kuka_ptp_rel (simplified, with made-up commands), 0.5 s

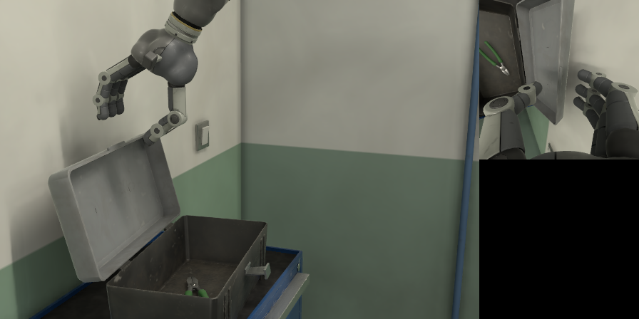R joints 94 48 23 64 -41 47 7, 176 -828 341, 5 -53 -85, 8 -84 53, 64, tips 0 -45 176, 30 42 178, 0 42 178, -30 42 178. Torso joints 878. Camera 1117 -270 526, -91 -34 -23, -35 94 0

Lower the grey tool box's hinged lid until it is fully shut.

PTP_REL {A1 -1.41, A2 5.79, A3 -0.93, A4 -6.19, A5 -0.17, A6 0.10, A7 -1.17}
GRIP(63.9)
